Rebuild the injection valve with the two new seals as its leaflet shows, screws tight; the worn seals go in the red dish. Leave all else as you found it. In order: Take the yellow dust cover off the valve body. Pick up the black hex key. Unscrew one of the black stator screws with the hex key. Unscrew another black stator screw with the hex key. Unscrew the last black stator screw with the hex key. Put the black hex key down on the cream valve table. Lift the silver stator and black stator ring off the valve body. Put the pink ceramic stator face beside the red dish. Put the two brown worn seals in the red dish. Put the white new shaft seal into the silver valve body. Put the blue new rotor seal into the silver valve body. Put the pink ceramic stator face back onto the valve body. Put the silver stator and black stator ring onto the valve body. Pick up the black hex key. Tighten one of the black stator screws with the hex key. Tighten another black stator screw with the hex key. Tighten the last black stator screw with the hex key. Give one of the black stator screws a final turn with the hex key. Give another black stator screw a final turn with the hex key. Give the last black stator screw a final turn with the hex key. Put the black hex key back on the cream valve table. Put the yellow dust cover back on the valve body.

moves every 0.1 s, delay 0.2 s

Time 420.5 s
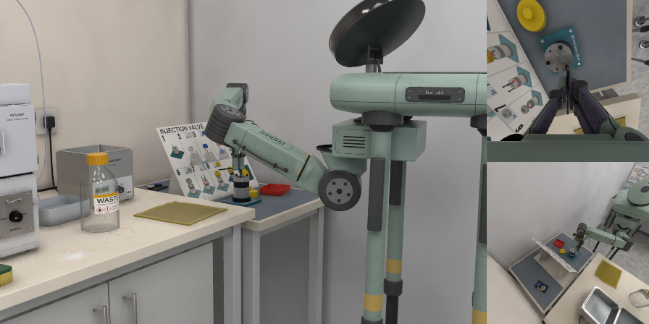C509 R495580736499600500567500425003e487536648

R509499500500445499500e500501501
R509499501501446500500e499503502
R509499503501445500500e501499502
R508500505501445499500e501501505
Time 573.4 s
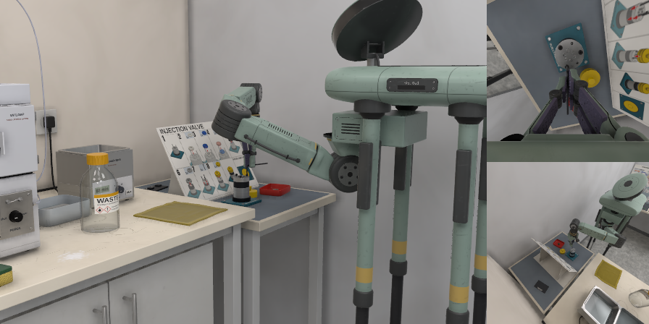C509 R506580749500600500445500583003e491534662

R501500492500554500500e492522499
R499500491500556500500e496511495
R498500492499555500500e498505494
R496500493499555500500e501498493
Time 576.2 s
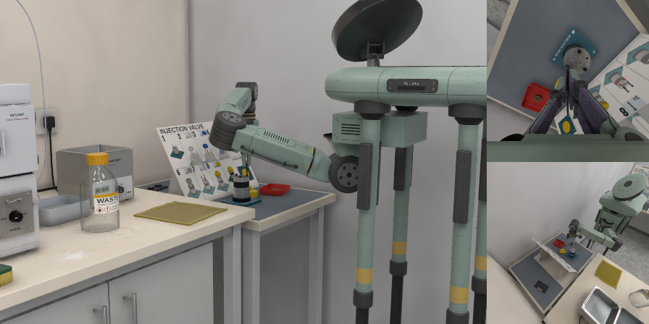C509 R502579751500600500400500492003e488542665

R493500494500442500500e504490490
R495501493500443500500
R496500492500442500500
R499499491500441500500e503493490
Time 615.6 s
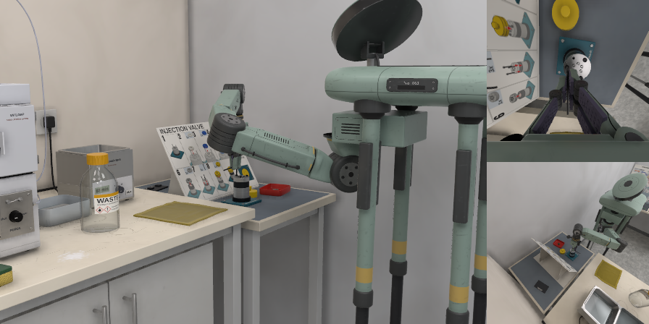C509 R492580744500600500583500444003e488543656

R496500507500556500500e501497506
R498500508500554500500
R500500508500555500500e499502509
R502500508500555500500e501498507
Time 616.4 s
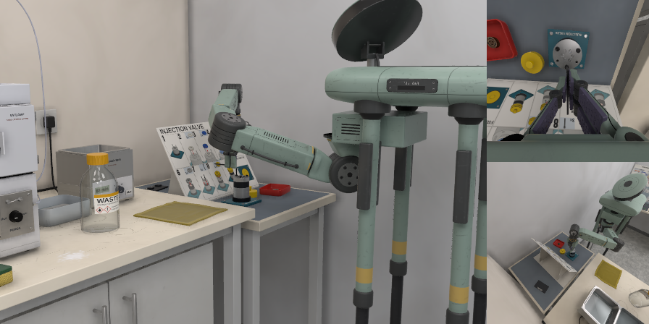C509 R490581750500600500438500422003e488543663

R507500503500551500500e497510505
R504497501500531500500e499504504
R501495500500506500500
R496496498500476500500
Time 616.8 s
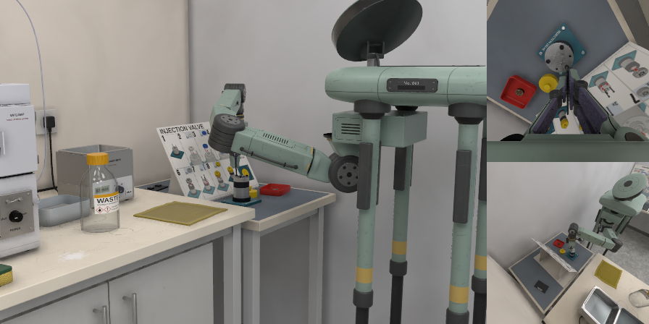C509 R493581752500600500400500490003e488545665

R493499497500453500500
R492500495500443499500
R494499494500443500500
R495500493500441500500
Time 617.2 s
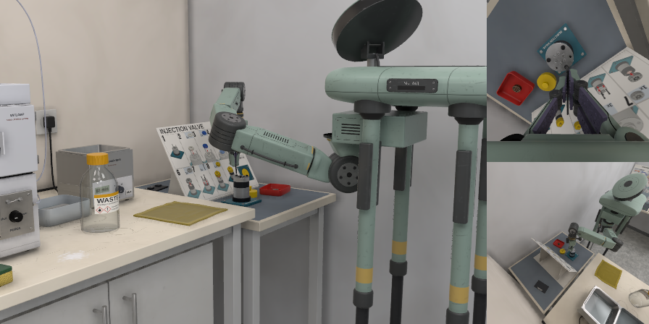C509 R491579751500600500407499464003e488542664

R497500492500442500500e504489489
R499500491501442500500e504490488
R501499491500441500500e506486488
R503500492500441500500e504492490
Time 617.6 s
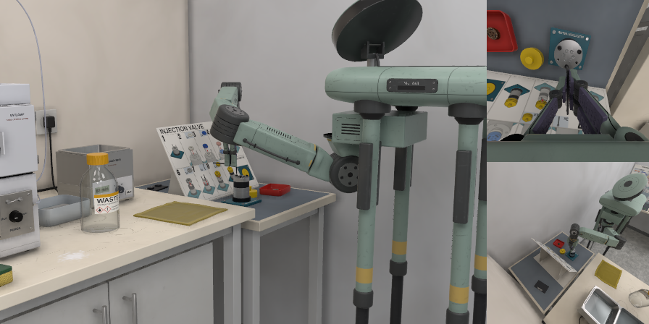C509 R489579748500600500465500406003e490537660

R504500492500442500500e502496492
R505500493500441500500e499503493
R507500495500441500500e501498494
R508500497500441500500e500501497
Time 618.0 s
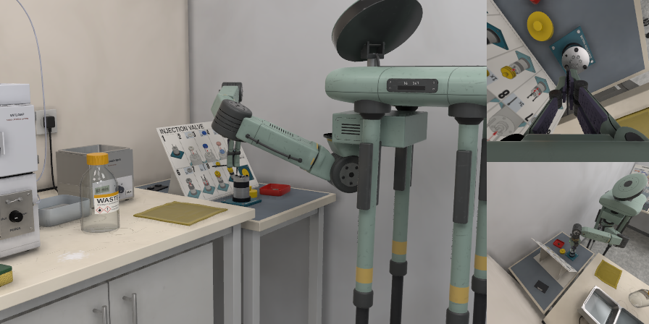C509 R490579745500600500550500413003e492533656

R509500498500441500500e500500498
R509500500500441499500e499502500
R509500502500441499500e501497502
R508500504500443500500e501498504
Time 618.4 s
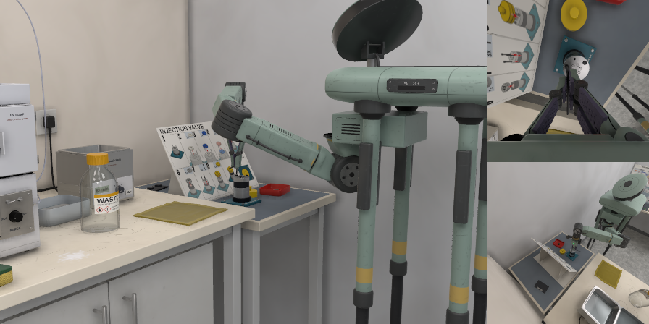C509 R494579743500600500598500481003e492533654

R507500506500442500500e498504507
R505500507500442500500e499502508
R504500508500442500500e499502509
R502500508500442500500e501497508
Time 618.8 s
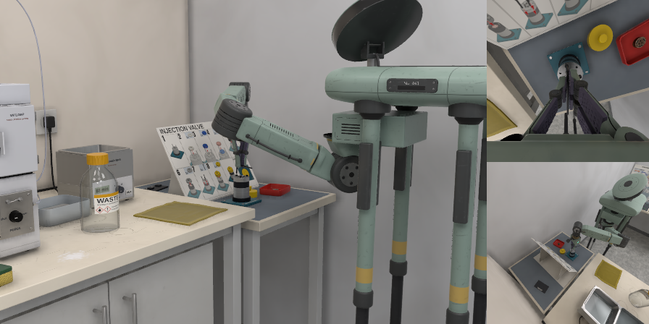C509 R497579745500600500577500563003e492534656

R500500509500442500500e501497508
R498500509500441500500e499502509
R497500507500446500500e500500507
R497500505500459500500e500500505
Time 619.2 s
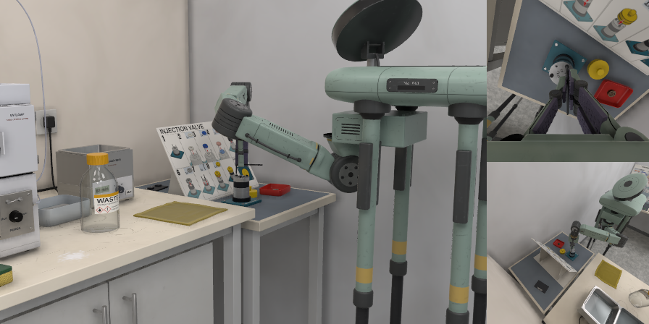C509 R498579748500600500501500600003e492533659

R498499503500477500500e497507504
R499500501500489500500
hold
hold
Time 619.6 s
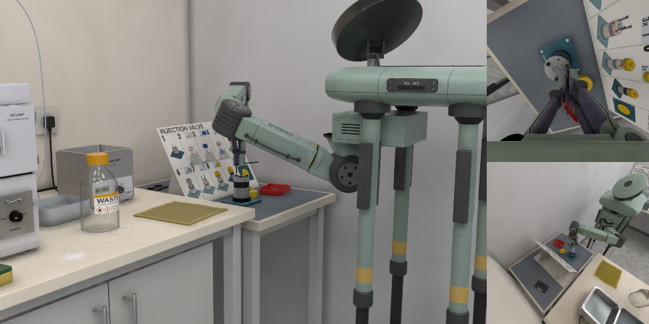C509 R497579750500600500445500583003e491534662

hold
R500501501
R501502501
R501504500
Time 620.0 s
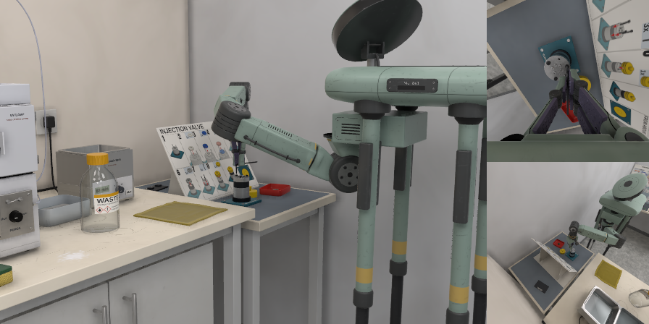C509 R497579751500600500442500582003e491535662

R500504500
R500504500
hold
hold
R499501500
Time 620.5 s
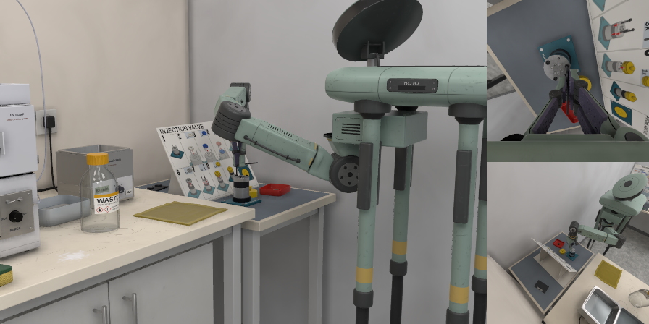C509 R497580751500600500442500582003e491535662

R499499500
R499500499
R500503499
hold
hold
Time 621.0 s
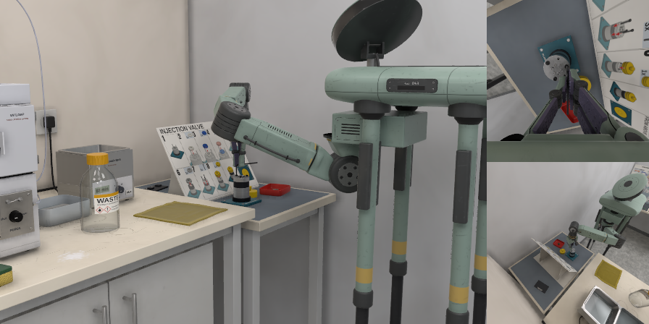C509 R497580751500600500442500582003e491535662

hold
R502500497500524500500
R503500494500549500500e493517498
R503500492500558500500e492521497
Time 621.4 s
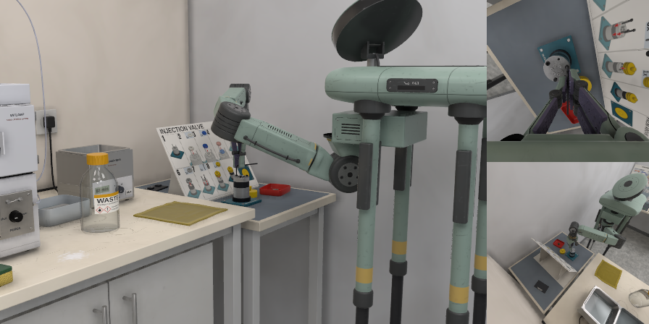C509 R497581751500600500442500582003e491535662

R501500491500557500500
R499500491500558500500e498506492
R497500491500560500500e499503492
R495500492500559500500e501497492
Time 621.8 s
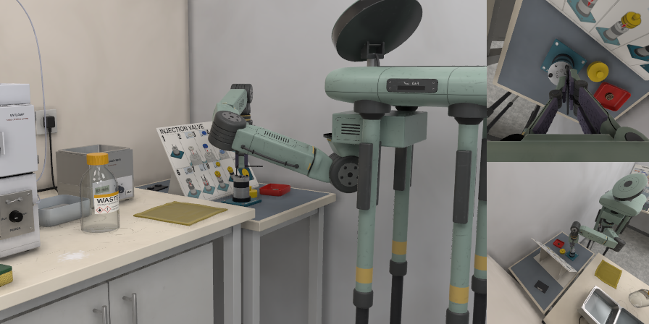C509 R498581747500600500516500599003e488543661

R494500494499559500500e500500494
R493500495499559500500e501497495
R492500497500559500500e500501497
R492500498500559500500e501498497
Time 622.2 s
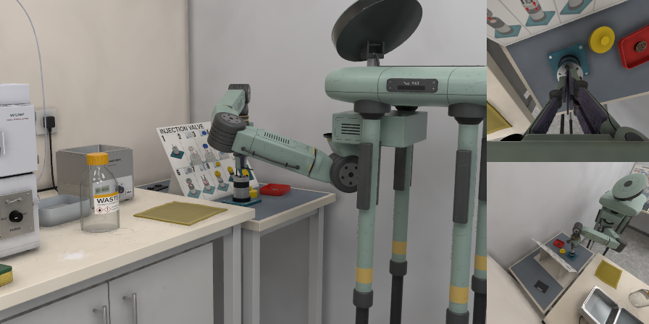C509 R496581744500600500587500550003e488543657

R491500500500559501500e499502500
R492500502500560501500e500498502
R492500504500560500500e500500504
R493500506500559500500e500500506
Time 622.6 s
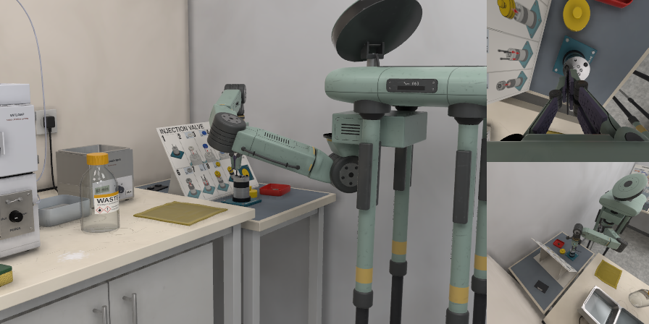C509 R493581743500600500594500466003e488543656

R495500507500559500500e500499507
R497500508500558501500e499503508
R498500508500560500500e501498508
R500500509500560500500e501498508
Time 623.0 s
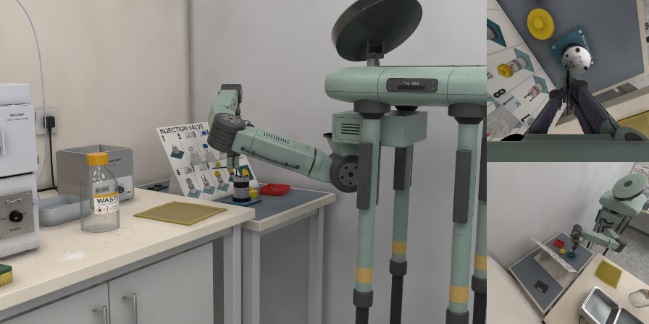C509 R490581746500600500534500406003e488543658

R502500508500560500500e499503508
R504500507500558500500e500500506
R505500506500553500500e500500506
Re500501503
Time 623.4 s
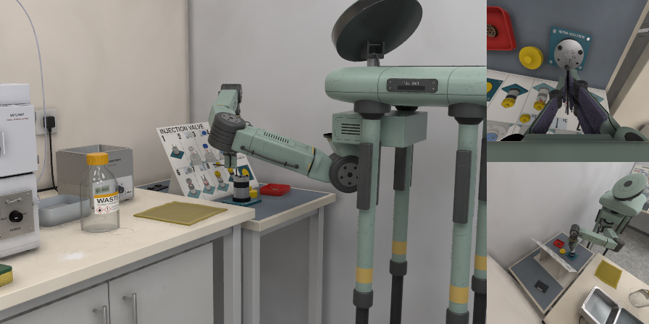C509 R490581750500600500440500420003e488543663

R500499500500503499500
R499495499500495499500
R499490498500494500500
R498492495500476501500
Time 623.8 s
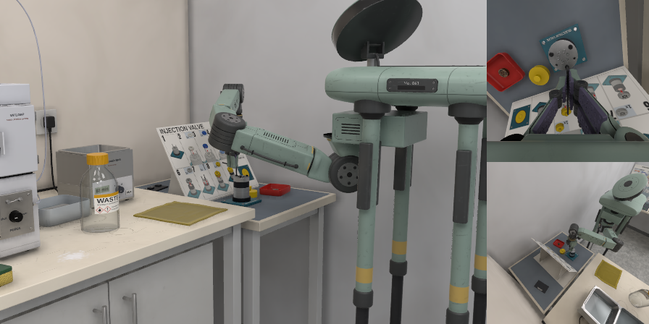C509 R491581751500600500417500445003e488543664

R497497492500455500500
R498500489500445499500
R500500488500443499500e504490486
R502500488500444500500
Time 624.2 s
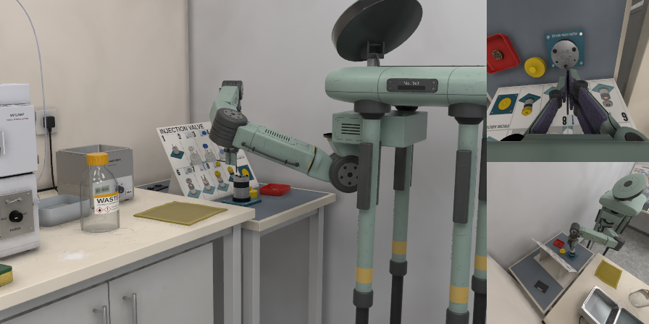C509 R490578748500600500451500413003e490538660

R503500488500443500500
R505500489500444500500e504492488
R506500490500443500500e502497490
R507500492500444499500e499503492
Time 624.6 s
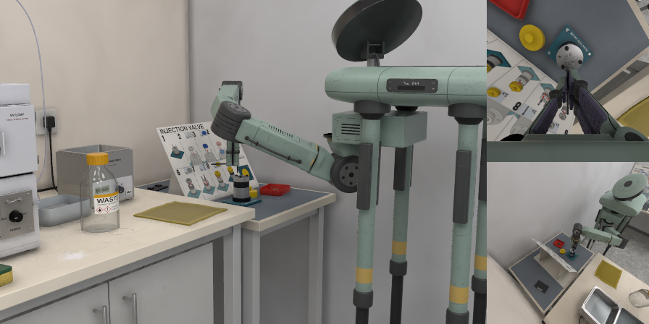C509 R491578743500600500532500405003e492533654

R509500493500443499500e502498492
R510500494500443500500e501499495
R510500496499444500500e501499496
R510500498500444500500e500500498
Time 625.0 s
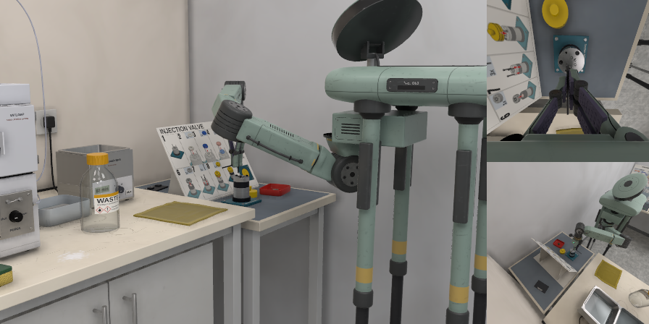C509 R494578740500600500588500452003e492533651

R509500499500443500500e499501500
R509500501500443500500e500500501
R508500503500443499500e499502504
R506500504500443500500e499502505
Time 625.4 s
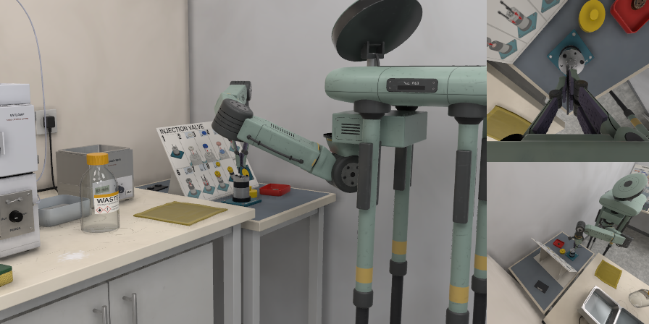C509 R498578739500600500595500532003e492533650

R505500505500443500500e500499505
R503500505500442500500e501496505
R501499506500442500500e498502506
R499500505500443500500e499502505
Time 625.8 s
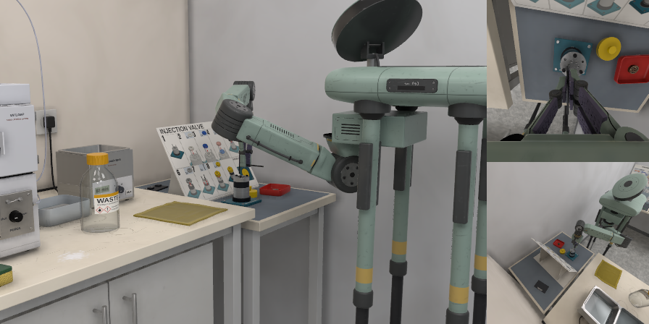C509 R501578740500600500539500592003e492533652

R498501505500443500500e499502505
R497500503500444500500e502495502
R496500502500446500500
R496501501500460500500
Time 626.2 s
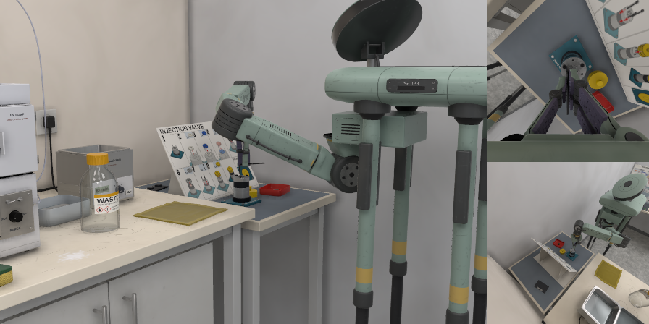C509 R501578742500600500456500590003e492533654

R497501501500478500500
R498501501500490500500
hold
hold
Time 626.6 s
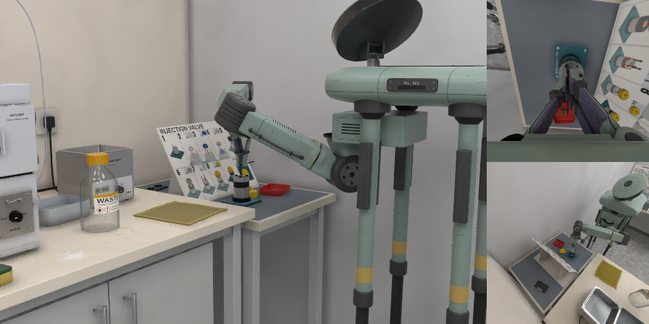C509 R499578743500600500413500550003e494528654

hold
hold
R500501500
R501502500
R501504500
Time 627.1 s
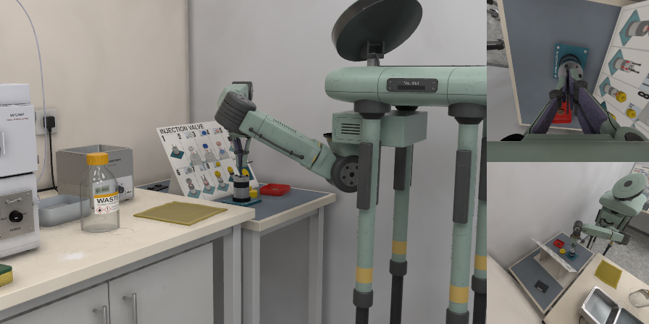C509 R499579743500600500412500548003e494528654

R500504500
R500503500
hold
hold
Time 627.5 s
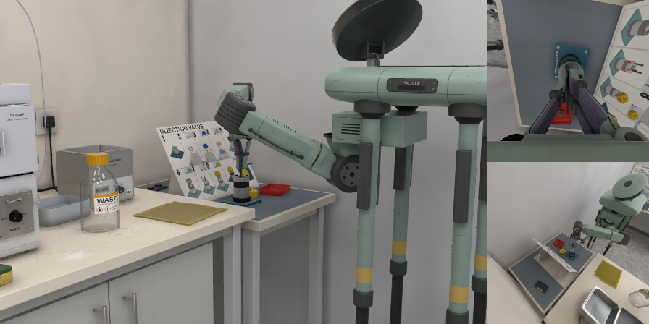C509 R499580743500600500412500548003e494528654

R503500498501522500500
R505500496500545500500e490520498
R506500494500554500500e489524500
R505500493500555500500e490523499
R503500492500556499500
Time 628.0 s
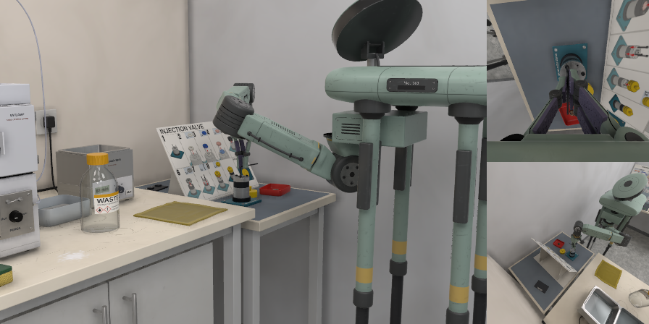C509 R501580742500600500440500580003e491535653

R501500492499556499500
R500500492499555500500e498507495
R498501492500556500500e499505493
R497500492500555500500e501500492
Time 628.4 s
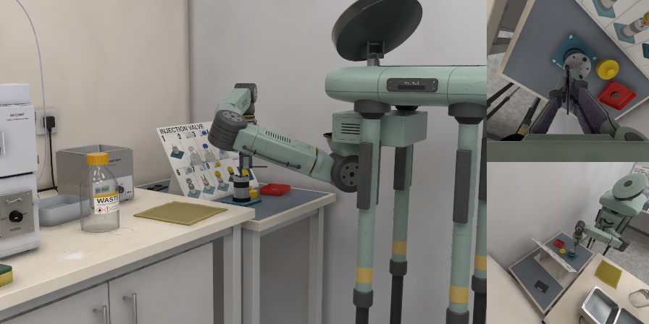C509 R502580739500600500508500600003e488542653

R495500493500556500500e501500493
R494500494500554500500e502497494
R493500496500555500500e500501496
R492500497500556501500e500500497
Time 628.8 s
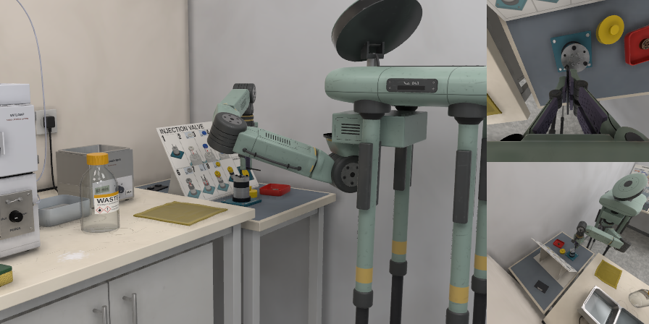C509 R501580736500600500579500562003e489542649

R492500499500555501500e502496498
R492500501500555501500e501498500
R492500502500555500500e500499502
R493500504500555500500e499500504
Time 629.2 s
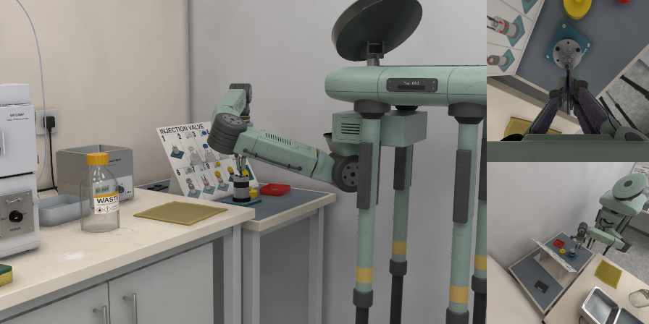C509 R497580735500600500599500484003e489542647

R494500505500555501500e498504506
R495500506500555501500e499501507
R496500507500555500500e498503508
R498500508500556500500e500498507
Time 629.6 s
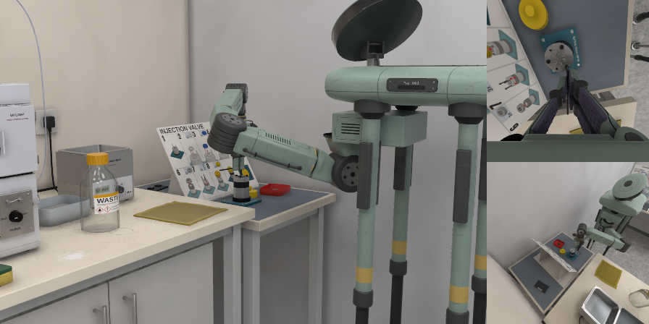C509 R494580736500600500555500416003e488543649

R500500508500556500500e500499508
R502500508500556500500e500498508
R503500508500555500500e500499507
R505500507500555500500e498505508
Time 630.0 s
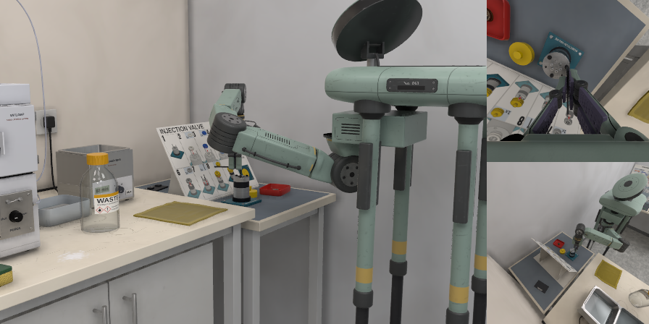C509 R493580740500600500476500403003e488543653

R506500506500556500500e500499506
R507500504500556500500e500499505
R507500503500551500500e497508506
R505498501500532500500e498506505
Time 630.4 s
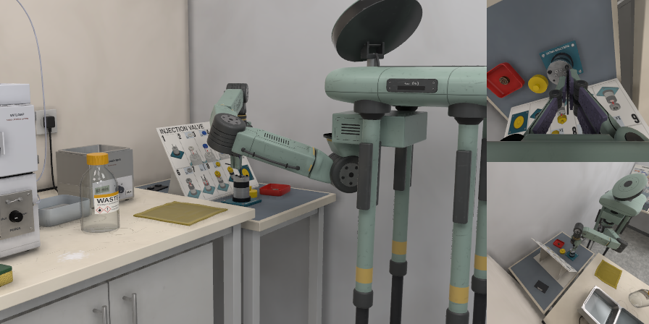C509 R495580743500600500408500460003e488542656

R501495500500506500500e500499502
R496495498500476500500e503492497
R493498497500454499500e505486493
R493500495500444499500
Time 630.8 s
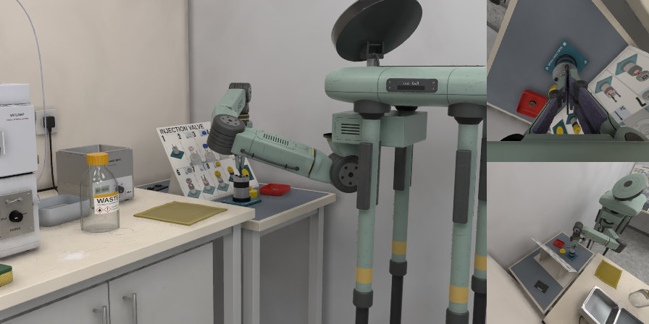C509 R497579743499600500400499494003e488544657

R494500494500441500500e505487490
R495500492500441500500e505489489
R496500492500443500500
R499500491500442500500e506489490
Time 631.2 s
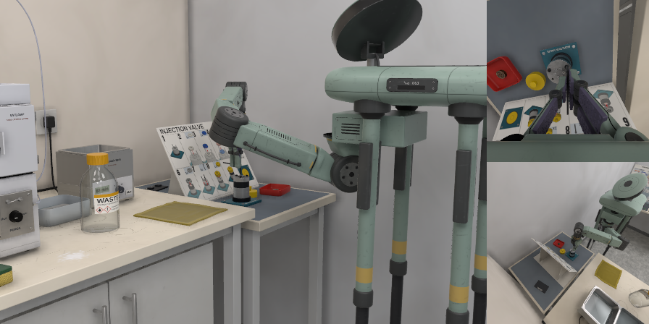C509 R494579741500600500432500427003e490538654

R501500491500441500500e504495490
R503500492500442500500e503497491
R504499493500442500500e502497492
R506499494500442500500e500501494
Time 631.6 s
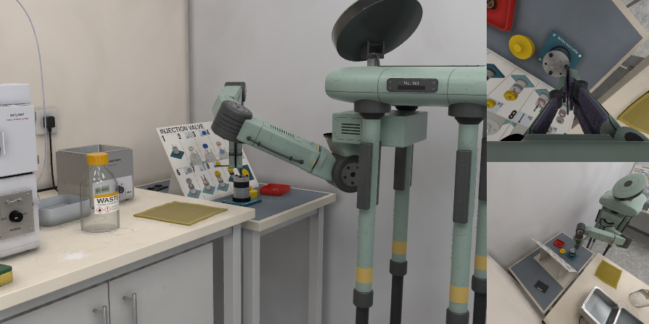C509 R493579738500600500511500401003e492534649

R507500495500442500500e502498494
R508501496500442500500e502498496
R509500498500441500500e501498498
R509500500500442500500e500500501
